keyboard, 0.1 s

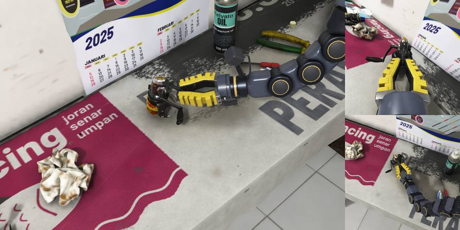R -4 500 545, -98 16 9, 6 -15 99, 3. Camera 564, -4 72 69, 100 6 0

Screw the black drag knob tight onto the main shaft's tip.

> f1 k2 e2 x3
